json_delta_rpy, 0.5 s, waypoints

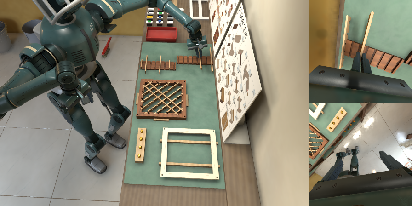R 360 -298 1188, 0 0 -100, 0 -100 0, 110. L 497 498 922, 21 13 -97, -82 -52 -25, 5. Base. Camera 972 -673 2057, -35 51 -79, 84 55 -2

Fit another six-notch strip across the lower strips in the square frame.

{"right": {"position": {"x": 0.5, "y": -0.2, "z": -0.2}}, "left": {"position": {"x": -11.9, "y": -188.1, "z": 1.8}, "rotation": {"roll": -5.1, "pitch": 6.5, "yaw": 24.9}, "grip": 0.00}, "base": {"forward": -0.1, "left": -0.3, "turn_left": 0.0}}
